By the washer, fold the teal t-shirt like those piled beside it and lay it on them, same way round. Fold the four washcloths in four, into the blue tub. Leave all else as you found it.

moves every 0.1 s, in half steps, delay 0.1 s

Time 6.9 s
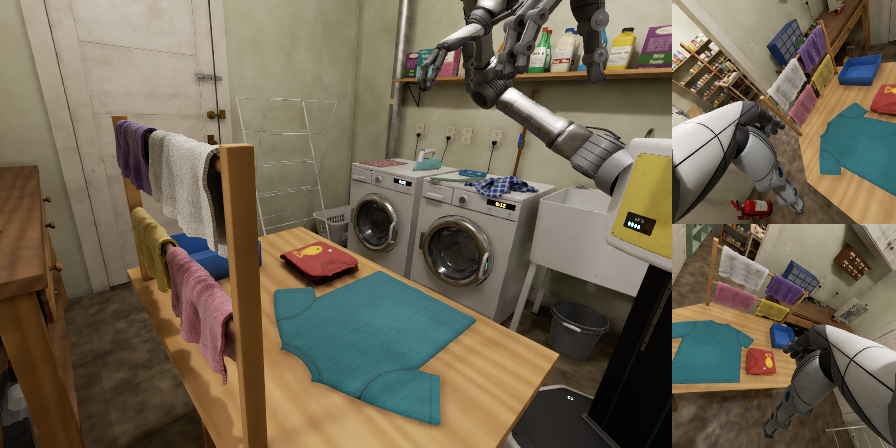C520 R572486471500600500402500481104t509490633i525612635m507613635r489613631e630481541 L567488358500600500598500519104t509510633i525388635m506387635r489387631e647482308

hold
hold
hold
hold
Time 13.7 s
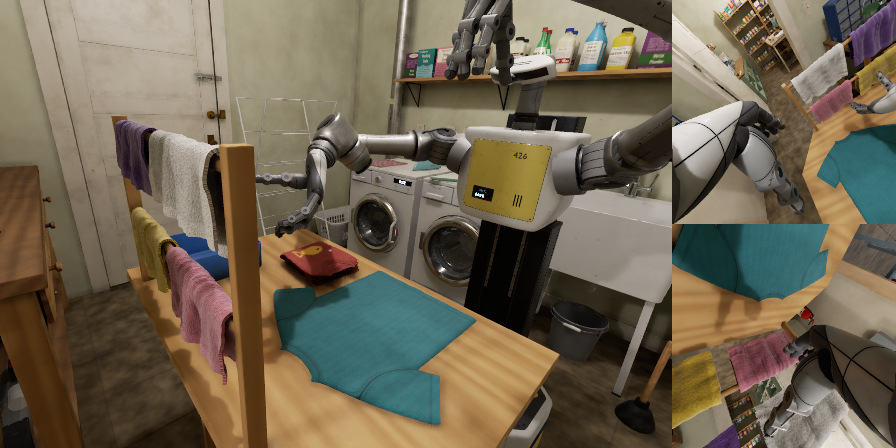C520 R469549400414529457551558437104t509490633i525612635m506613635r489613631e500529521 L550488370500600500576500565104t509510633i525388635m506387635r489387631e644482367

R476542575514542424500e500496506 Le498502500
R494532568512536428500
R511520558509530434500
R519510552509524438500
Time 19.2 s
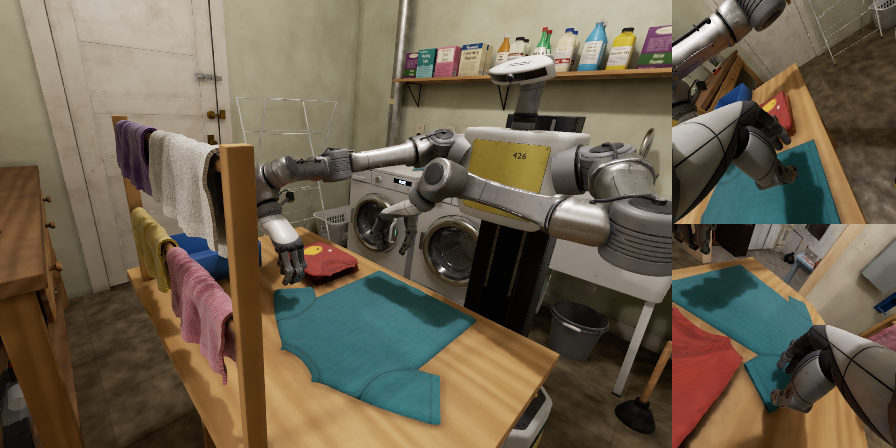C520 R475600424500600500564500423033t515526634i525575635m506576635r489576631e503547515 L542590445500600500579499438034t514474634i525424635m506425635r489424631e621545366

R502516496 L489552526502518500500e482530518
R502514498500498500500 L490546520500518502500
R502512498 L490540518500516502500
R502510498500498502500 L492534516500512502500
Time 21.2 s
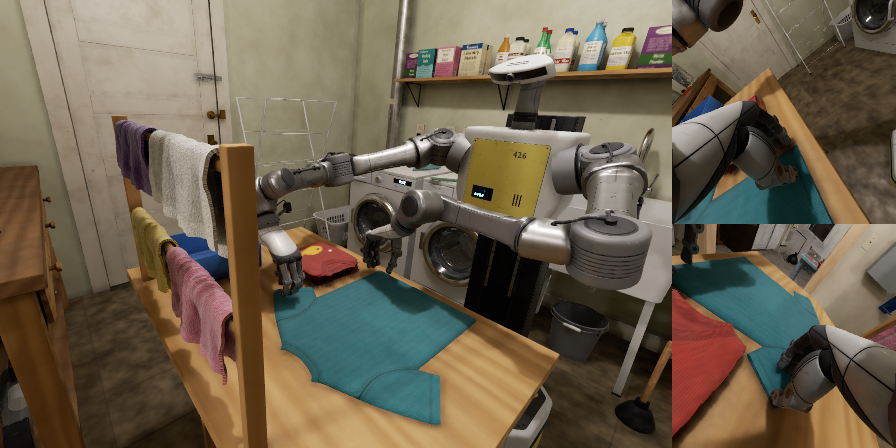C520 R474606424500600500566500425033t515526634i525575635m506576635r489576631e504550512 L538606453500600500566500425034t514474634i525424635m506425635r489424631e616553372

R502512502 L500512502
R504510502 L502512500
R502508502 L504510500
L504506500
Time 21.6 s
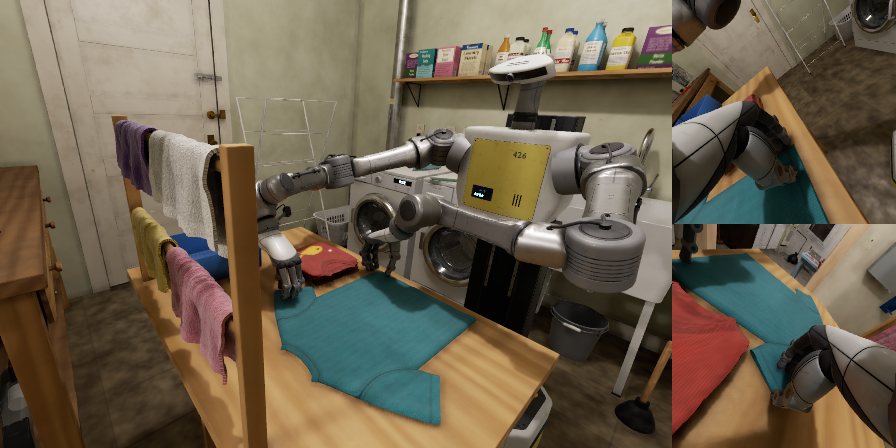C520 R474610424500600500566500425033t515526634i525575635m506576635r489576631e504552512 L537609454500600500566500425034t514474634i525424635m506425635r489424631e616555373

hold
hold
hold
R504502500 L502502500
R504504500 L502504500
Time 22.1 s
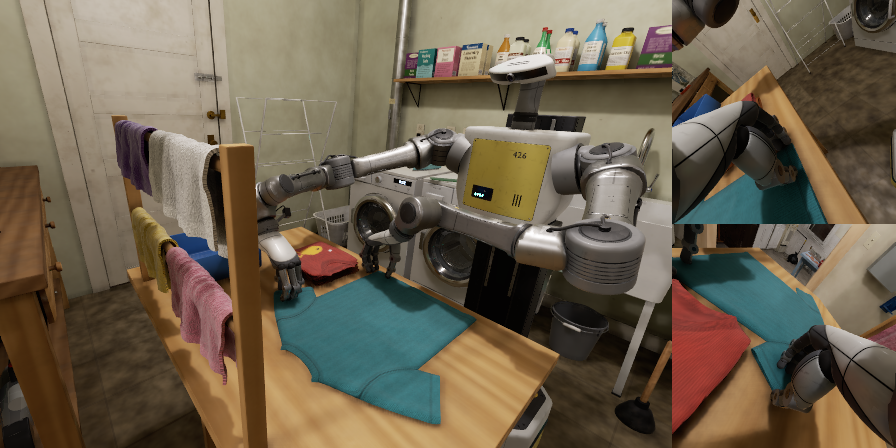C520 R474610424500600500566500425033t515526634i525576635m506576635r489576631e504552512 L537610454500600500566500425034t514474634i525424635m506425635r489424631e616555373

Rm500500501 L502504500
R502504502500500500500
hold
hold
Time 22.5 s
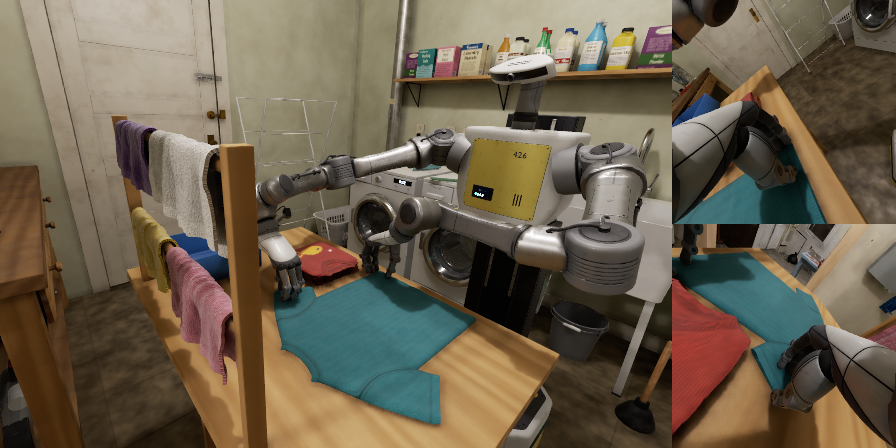C520 R474610424500600500566500425033t515526634i525575635m506575635r489576631e505552512 L537610454500600500566500425033t515474634i525424635m506425635r489424631e616556373

R504504500500500500500t501504500i500497500m500497500r500496500 L504502498t500498500i500503500m500503500r500503500
R506504498498500498500t501505500i500496500m500495500r500495500 Lt501496500i500505500m500505500r500505500
R506504496t501505500i500496500r500495500 L506500496r500505500
R506504496t501504500i500496500m500496500r500495500 L506500496i500505500m500505500r500505500
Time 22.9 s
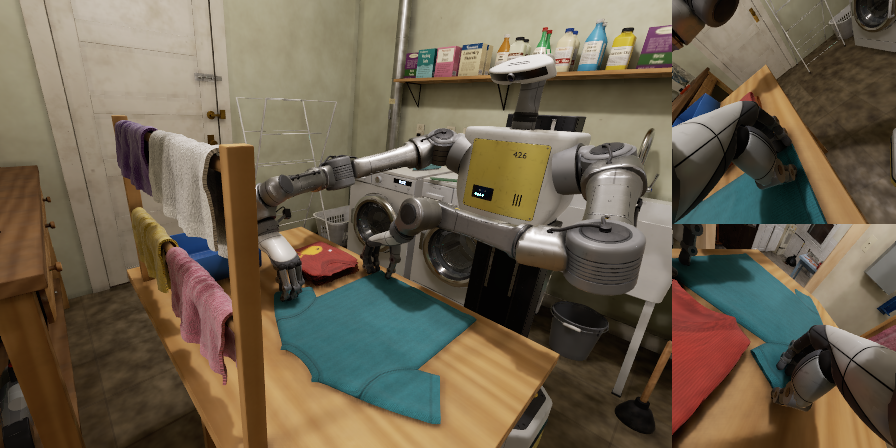C520 R474610424501600498566498425026t515529634i525572635m506572635r489572631e505552512 L538610453500600500566500425027t515472634i525429635m506429635r489428631e616556372

R506504496498500498500t501505500i500496500m500495500r500495500 L506502496t500497500i500505500m500505500r500505500
R508504496i500496500r500495500 L506502496i500505500m500505500r500505500
R508504498498500498500t501505500i500496500m500495500r500495500 L506500494t500497501i500505500m500505500r500505500
R508504496498500498500t501506500i500495500m500495500r500495500 L508500494i500505500m500505500r500505500
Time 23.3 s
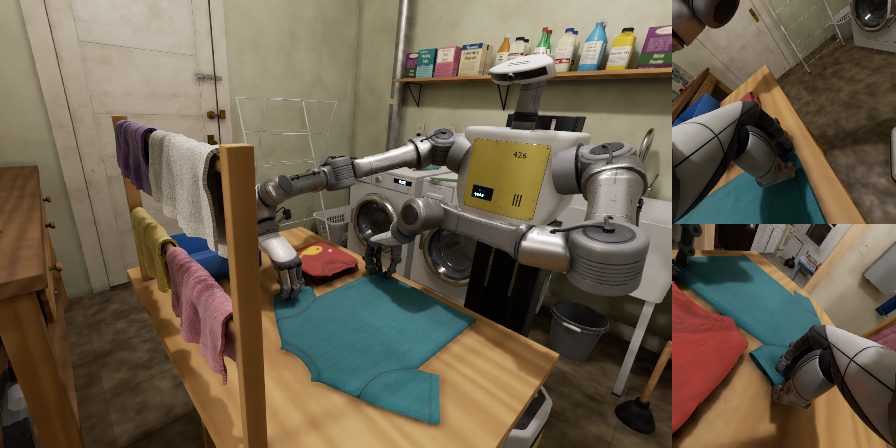C520 R475610423502600498566497425020t515531635i525568635m506567635r489566631e505553511 L539610453500600500566500424018t515468634i525434635m506434635r489433631e617556372

R508504496496500498500t501507500m500495500r500495500 L508502494t500497501i500505500m500505500r500505500
R510506496t501507499i500495500m500495500r500495500 L506502494t501496500i500505500m500505500r500505500
R508506496498500496500t501508499i500495500m500495500r500495500 L506502496t501496500i500505500m500505500r500505500
R508506494498500496500i500495500m500495500r500495500 L506502496t501496500i500506500m500505500r500505500
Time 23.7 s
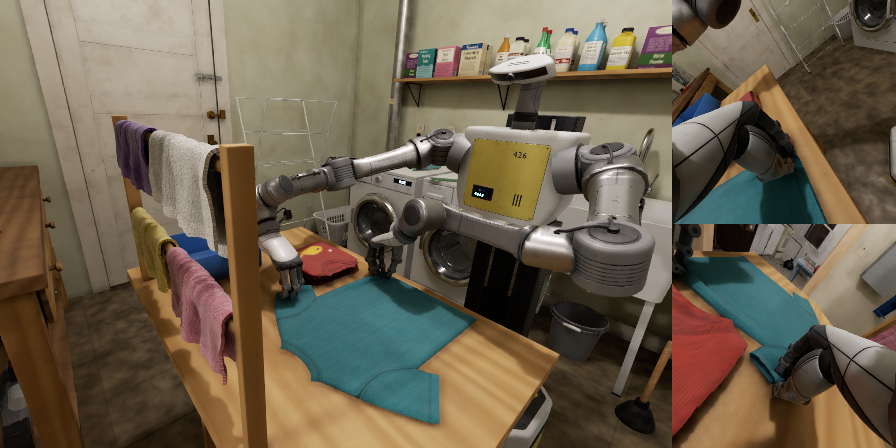C520 R476610422503600496566495425010t516536635i525563636m506561635r489560631e505553512 L539610451500600500566500425007t516463634i525439636m506440635r489439631e618555371

Rt501506500i500494500m500495500r500495500 Lt501496500i500506500m500505500r500505500
Rt501505500i500495500m500495500r500495500 Lt501496500i500507499m500506500r500506500
Rt501506500i500494500m500495500r500495500 Lt501495500i500506498m500506499r500506500
Rt501508499i500494498m500494499 Lt501494500
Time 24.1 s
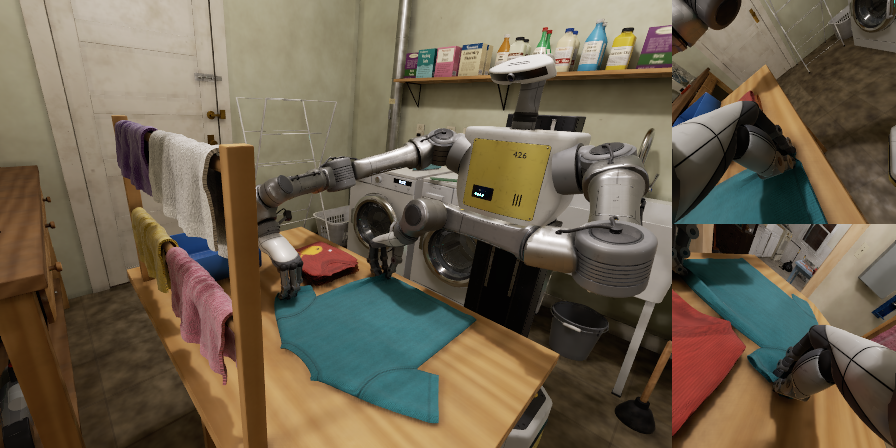C520 R476610422504600495566494425000t517540635i525557636m506556636r489554632e505553511 L540610451500600500566500425000t517461635i526445636m507444637r489446632e619555371

Rt502509499m500495499 Lt501491498i498506498m500504498
Rt502512497i499496498m500497498 Lt503477491i496514494m499509495
Rt503526490i496489496m499492496 Lt505464483i493521490m499513493
Rt505538482i494481492m499488493 Lt505461480i493522489m499514492
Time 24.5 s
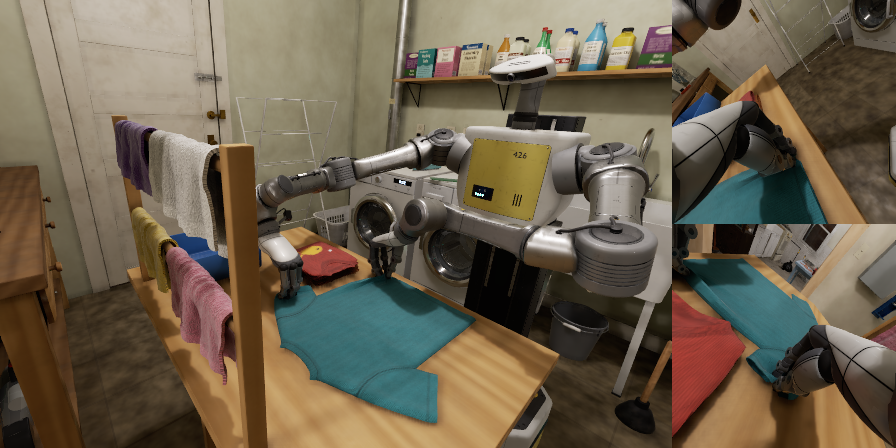C520 R476610421504600495566494425000t517542636i525555636m507555636r489551632e505553511 L540610451500600500566500425000t517459635i527448635m507445636r489449632e619555371

Rt506541479i494478490m499487493 Lt505462481
Rt506541479 Lt505462481
Rt506541479m496486493 Lt505463481i493522489
Rt506541479 Lt505463481m503511494
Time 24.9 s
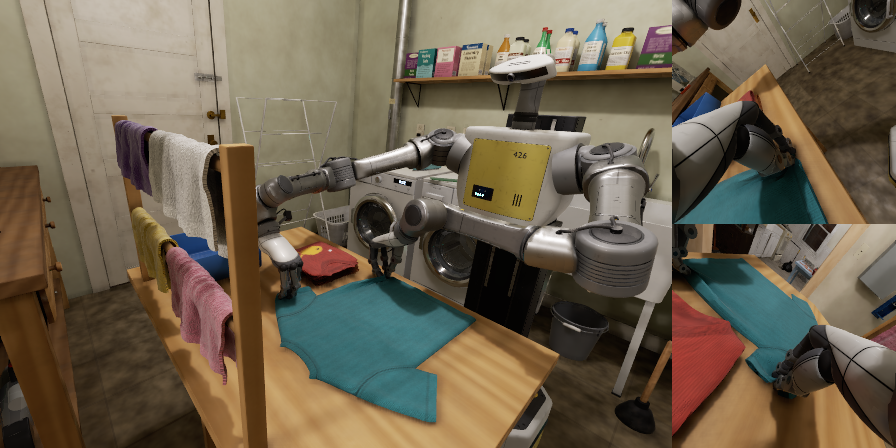C520 R476610421504600495566494425000t517543636i526554636m510555636r489551632e505553511 L540610451500600500566500425000t517458635i526446636m502448635r489451631e619555371

Rt506541479 Lt505463481
Rt506541479 Lt505463481m502512494
Rt506541479 Lt505463481
Rt506541479 Lt505463481
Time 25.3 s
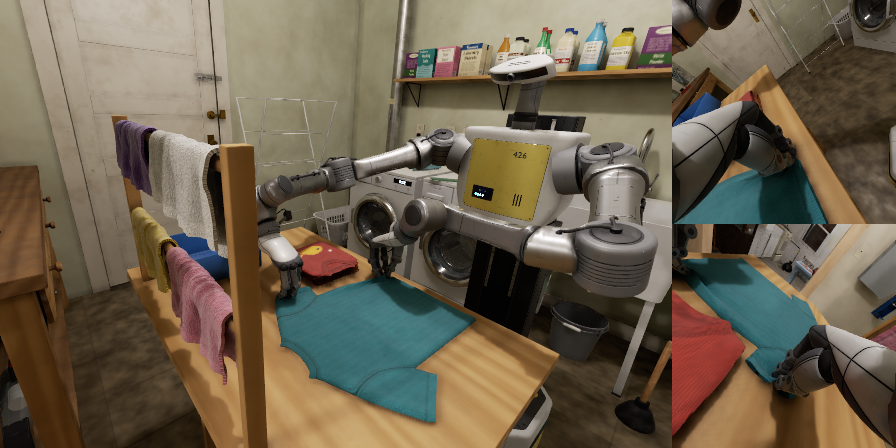C520 R476610421504600495566493425000t517543636i526554636m509555636r489551632e505553511 L540610451500600500566500425000t517458635i526447636m504447636r489449632e619555371

Rt506541479 Lt505463481
Rt506541479 Lt505463481
Rt506541479 Lt505463481
Rt506541479 Lt505463481
Rt506541479 Lt505463481
Rt506541479 Lt505463481
Rt506541479 Lt505463481
Rt506541479 Lt505463481
Rt506541479 Lt505463481
Rt506541479 Lt505463481
Rt506541479 Lt505463481
Rt506541479 Lt505463481
Rt506541479 Lt505463481
R504504500t506541479 Lt505463481
R506494500t506541479 L504496498t505463481
R506482498t506541479 L504490496t505463481
R508468496t506541479e496480494 L506484496t505463481
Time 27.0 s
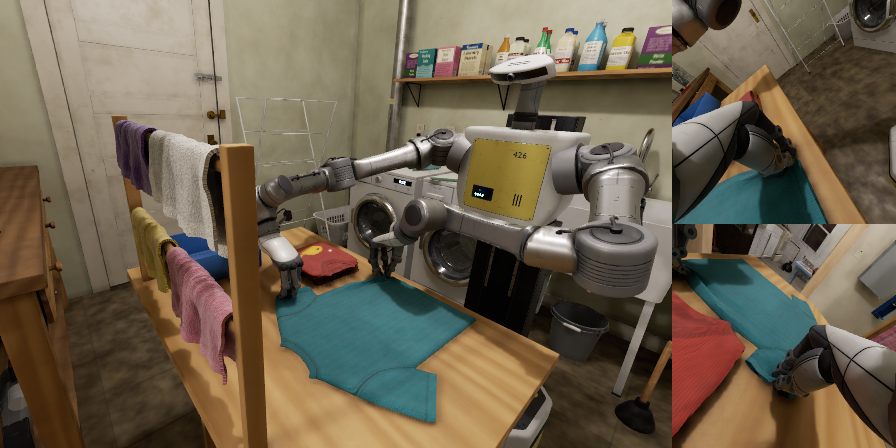C520 R476610421504600495565493425000t517543636i526554636m509555636r489551632e505553511 L540610451500600500566500425000t517457635i526446636m503448636r489450631e619555370

R512458492502500502500t506541479 L508480496t505463481
R514454490504500506500t506541479 L508478494t505464481
R516458486506500506500t506541479 L508480494t505464481
R516466484506500504500t506541479 L508484494t505464481
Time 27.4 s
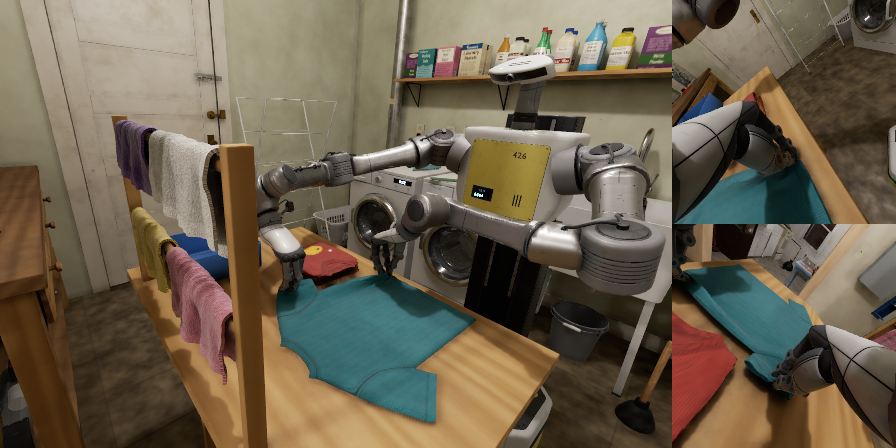C520 R478602420503600497566496425000t517543636i526554636m509555636r489551632e504549512 L541607450500600500566500425000t517457634i526446636m503448636r489450631e620553369

R514474486504500502500t506541479 L508486494t505464481
R510484494502500502500t506541479 Lt505464481
Rt506541479 Lt505464481
Rt506541479 Lt505464481
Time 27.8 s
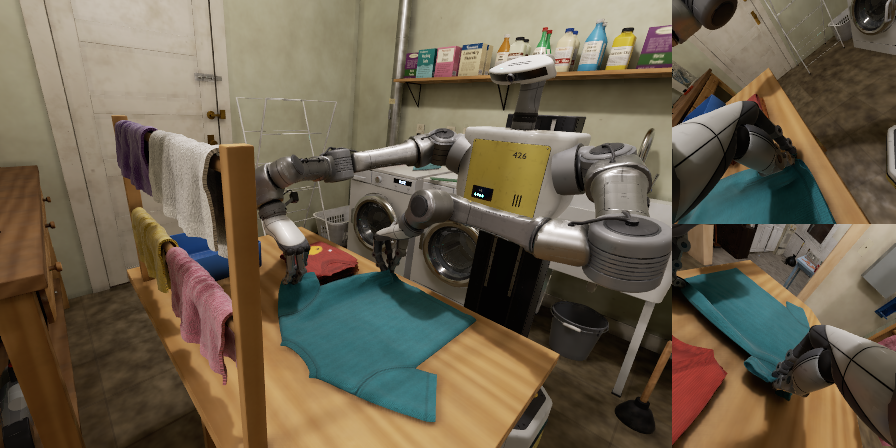C520 R480597417500600500566500425000t517543636i526554636m509555636r489551632e504546510 L542604449500600500566500425000t517457634i526446636m503448636r489450631e621551368

Rt506541479 Lt505464481
Rt506541479 Lt505464481
R504496498t506541479 Lt505464481
R510488492504498504500t506541479 L506496498502500504500t505464481
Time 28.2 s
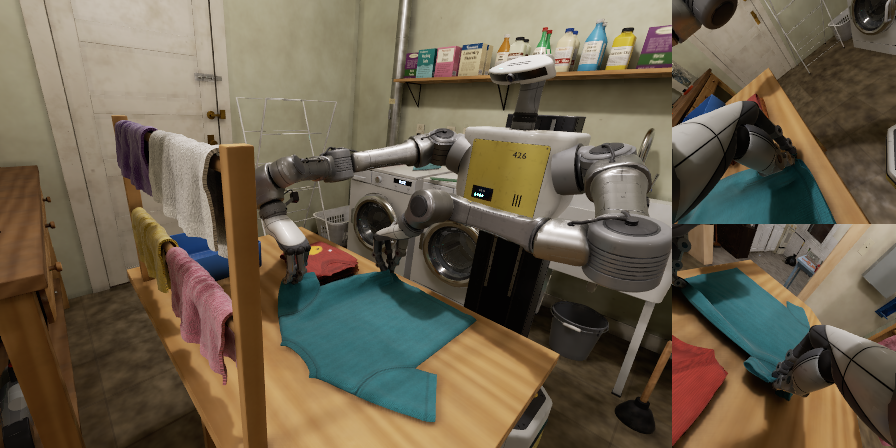C520 R480597417500600500566500425000t517543636i526554636m509555636r489551632e504546510 L542604449500600500566500425000t517457634i526446636m503448636r489450631e621551368

R516480484506498506500t506541479 L508494494506500506500t505464481
R522476478508498508500t506541479 L510492492508500508500t505464481
R525474477510498510500t506541479 L510492492510500508500t505464481
R529474475512496510500t506541479 L510492490510500508500t505464481
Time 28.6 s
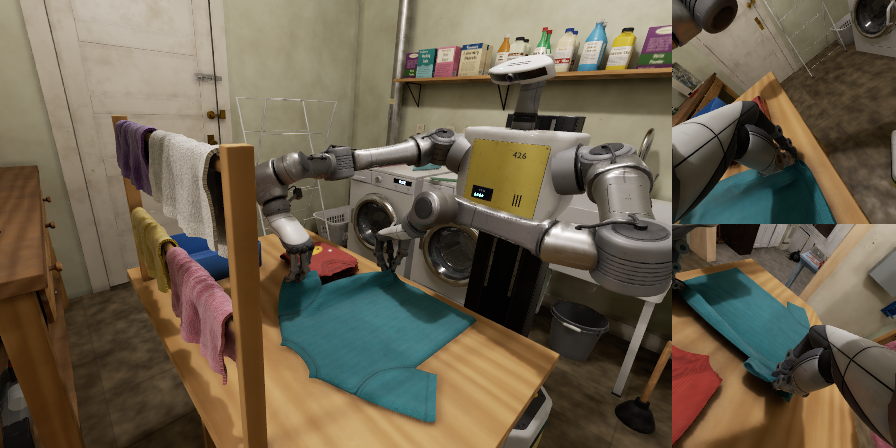C520 R482594415497600504566505425000t517543636i526554636m509555636r489551632e504543507 L543603448496600503566505425000t517457634i526446636m503448636r489450631e624552366

R531474471512496510500t506541479 L512494490512500510500t505464481
R533478467512498512500t506541479 L512494490512500510500t505464481
R535482465514496514500t506541479 L512496490514500512500t505464481
R537488465514494514500t506541479e527476441 L512498488514500512500t505464481
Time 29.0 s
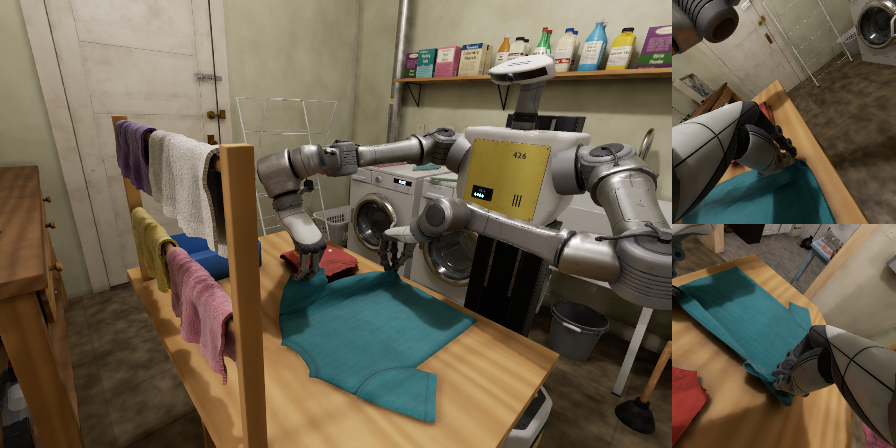C520 R488589408489599512567517428000t517543636i526554636m509555637r489551632e507538499 L544602446490599512565516425000t517457634i526446636m503448636r489450631e631556363

R539496463514494514500t506541479e531476439 L514500488514500512500t505464481
R543502459514492516500t506541479 L514500486514500510500t505464481
R545506457514490516500t506541479 L514502486512500510500t505464481
R545512455514490516500t506541479 L514504486512500512500t505464481
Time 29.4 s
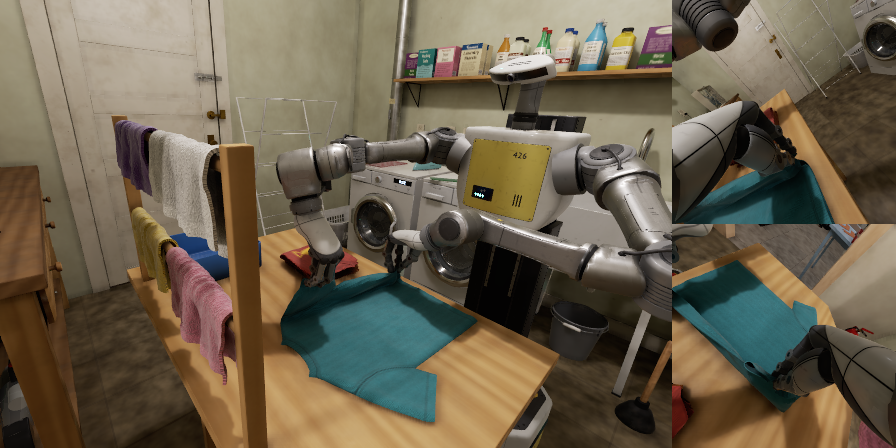C520 R495588400477595522568531434000t517543636i526554636m509555637r489551632e512534487 L546602444481596522563529428000t517457634i526446636m503448636r489450631e640560361

R543516457514490516500t506541479 L514504490514500512500t505464481
R541518463512490516500t505541479 L514504490514500510500t505464481
R537518467512490516500t505541479 L512506490512500510500t505464481
R531520473510492514500t505541479 L510506492510498508500t505464481
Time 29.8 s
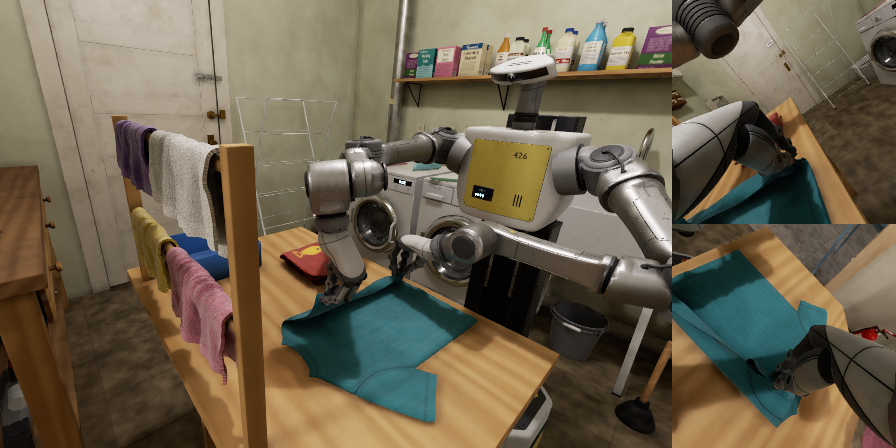C520 R503591391465589529568546443000t517543635i526554636m509556637r489551632e523533472 L549602441473591531560541431000t517457634i526446636m503448636r489450631e649563359

R529522477510492512500t505541479i493478489 L508506494508498506500t505464481
R524524481508494512500t505540479 L508506494506500506500t505464481e514492494
R520526484506494512500t505541479 L508506494506500506500t505464481e512488494
R518526486506494510500t506541479 L506506496506500506500t505464481
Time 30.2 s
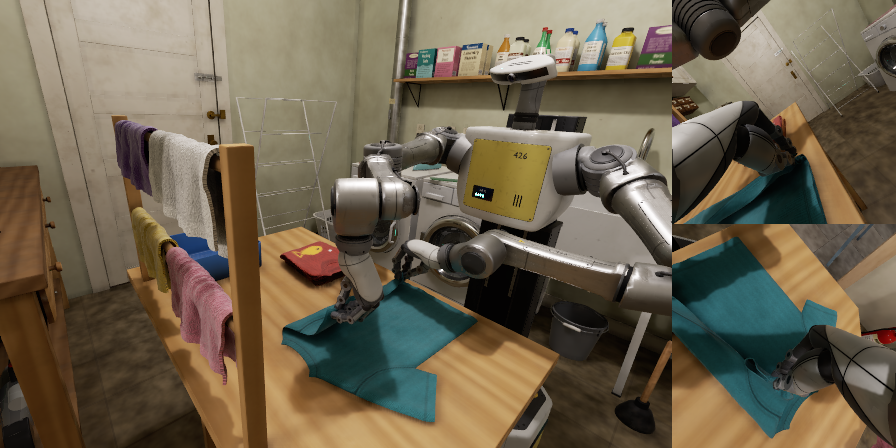C520 R509596385455583534566556451000t517543635i526554636m509556637r489551632e534535461 L550604439468588536558548434000t517457634i526446636m503448636r489450631e655564359

R516524490506494510500t506541479m496485492 L506506498506500504500t505464481
R514522492504494508500t506541479 L506506498506500504500t505464481
R510520496504496506500t505541479 L504504500504500504500t505464481
R508510502502498504500t505540479 Lt505464481
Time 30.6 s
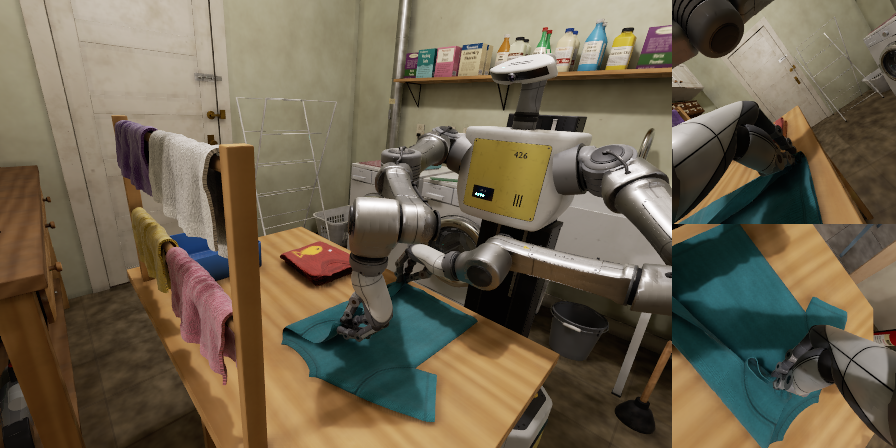C520 R511602381448578536564563456000t517544635i526554636m509556637r489551632e545537454 L552605437465584540556554437000t517457634i526446636m503448636r489450631e657563358

Rt505540479 Lt505464481
Rt505540479 Lt505464481
Rt505540479 Lt505464481
Rt505540479 Lt505464481
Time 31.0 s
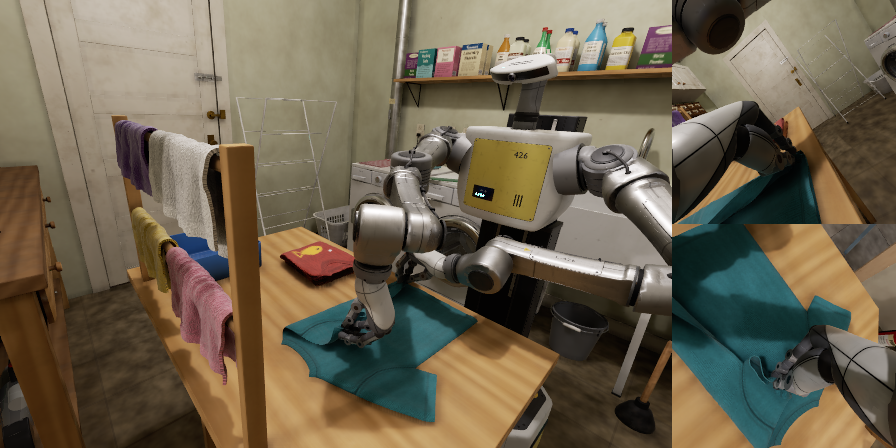C520 R512603381447577536564564457000t517544635i526554636m509556637r489551632e549538452 L551606437464584541555555437000t517457634i526446636m503448636r489450631e658563358

Rt505540479 Lt505464481
Rt505540479 L502498506t505464481
Rt505540479 L500500508t505464481
Rt505540479 L500500508t505464481
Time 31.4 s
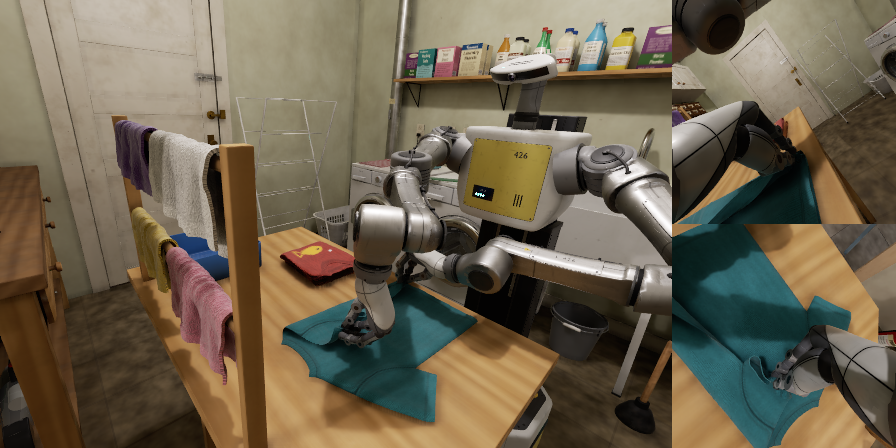C520 R512603380447577536564564457000t517544635i526554636m509556637r489551632e549538452 L552605437464584541555555437000t517457634i526446636m503448636r489450631e658563358

Rt505540479 Lt505464481
Rt505540479 Lt505464481
Rt505540479 Lt505464481
Rt505540479 Lt505464482
R504500506t503530486i495486494m497491495r500505500 L502498504t503474487i495515493m503507495r500495500
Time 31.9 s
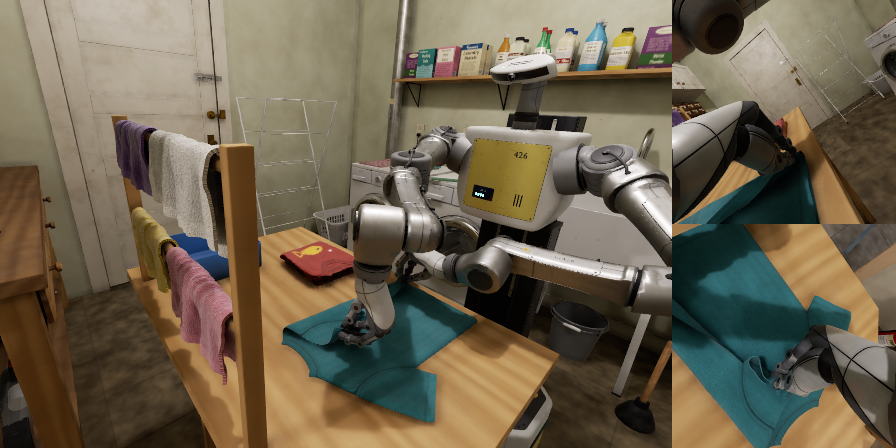C520 R512603380447577536564564457000t517544635i526554636m509556637r489551632e549538452 L552606438464584541555555437000t517457634i526446636m503448636r489450631e657564358

Rt500506495i499505500m498506498r500514501 Lt500495496i499495500m503492499r500485501
R508500506t498487499i499512499m499514499r500518500 L504500500t498513500i499489499m502482500r500481502
R508498506t497482499i499519499m500518499 L506500500t497517501i499486499m501479501r500482500
Rt497480501i499518499m500514500r500509499 L506500498t497519502i498482499m501484500r500489499
